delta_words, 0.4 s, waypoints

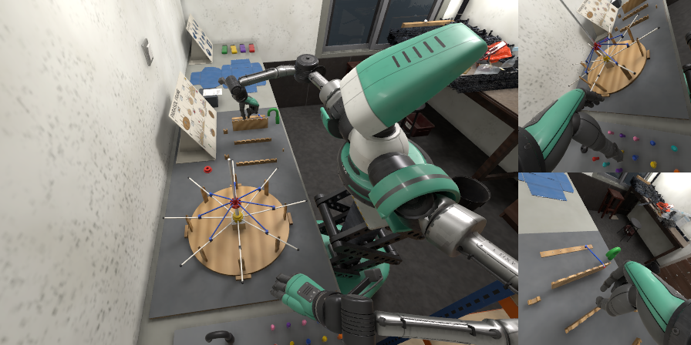R -75 680 1024, -12 99 -2, 71 10 69, 3, tips 15 34 124, 15 60 126, 7 44 74, -10 41 66, -21 39 60. L 91 649 181, 0 100 -1, 68 0 -73, 96, tips 15 12 123, 21 -106 124, 4 -106 125, -12 -107 122, -28 -104 102. Base. Camera 826, -1 73 69, 100 2 0

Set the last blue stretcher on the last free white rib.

R right 26 down 42 away 110 tipaway 1 cw 24 tipright 8 close 1t500499500i500500500m499500500l501500499 L right 0 B500500500
